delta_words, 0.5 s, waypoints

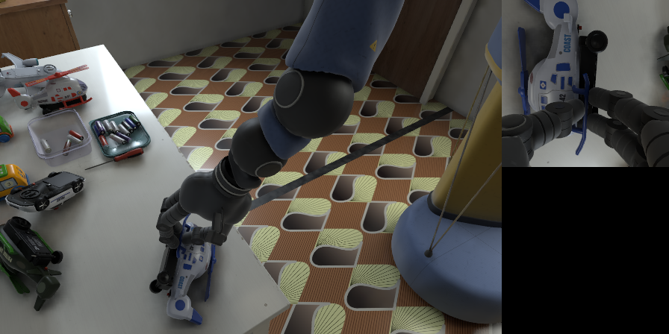R -110 532 357, -49 87 7, -87 -49 3, 1, tips 0 -12 176, 15 11 178, -15 12 178. Camera 1378, 1 71 71, 100 -2 0

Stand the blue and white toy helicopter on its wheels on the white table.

R right 1 up 2 away 1 tipaway 0 open 19t500490500i500510500m500509500
